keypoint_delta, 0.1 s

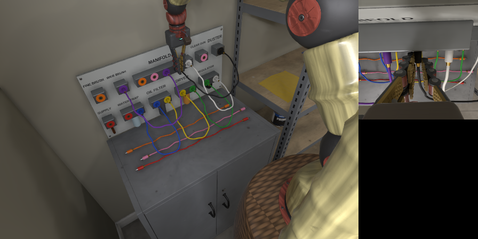R -51 484 855, -5 100 8, 86 0 50, 12. Base. Camera 781, -8 68 73, 99 11 0

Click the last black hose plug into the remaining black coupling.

R499500501491500493510500504 B500500500
